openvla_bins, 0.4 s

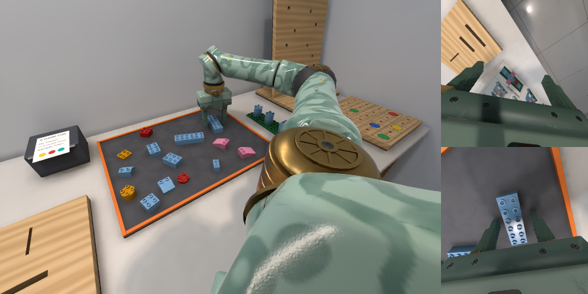R -21 -93 687, 0 76 65, 94 -22 26, 58. L -347 178 24, 0 77 64, -29 61 -74, 110. Base. Head -73 39. Camera 389, 0 -77 -64

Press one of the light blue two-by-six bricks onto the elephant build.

127 129 128 128 128 128 41 128 128 128 128 128 128 255 128 128 128 128 128
